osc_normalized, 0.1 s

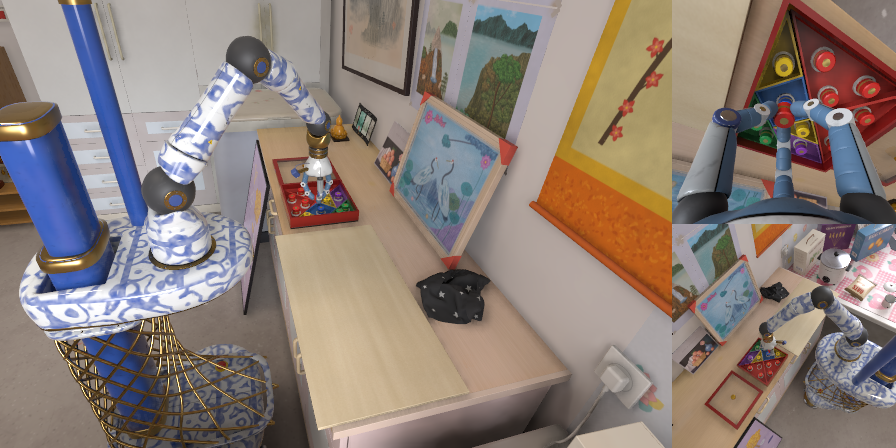R 458 246 84, 0 0 -100, 4 100 0, 20, tips 0 -17 146, 15 9 146, -17 9 146. Base. Camera 223 -821 723, 22 79 -56, 97 -25 4

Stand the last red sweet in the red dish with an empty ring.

[0.018, 0.161, -0.009, -0.001, 0.001, 0.009, 0.94, 0.000, 0.000, 0.000, 0.000, 0.000, 0.000, 0.000, 0.000, 0.000, 0.000, 0.000, 0.000]
